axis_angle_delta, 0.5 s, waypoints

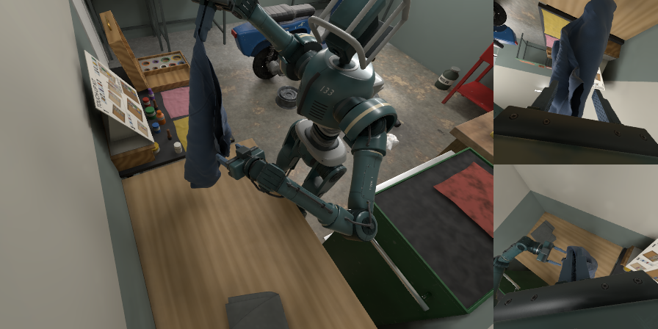R 514 -29 1515, 49 46 -74, 70 -72 1, 4. L 488 105 1202, 21 -88 -43, 97 24 0, 65. Base. Camera 673 569 1818, -29 -52 -80, -91 40 7

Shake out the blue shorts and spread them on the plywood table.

right position: 0.0 0.0 0.1; rotation: 0.72 -0.69 -0.13 0.1; gripper: 0.6
left position: 0.3 -0.9 -0.4
base: 0.0 0.0 0.0
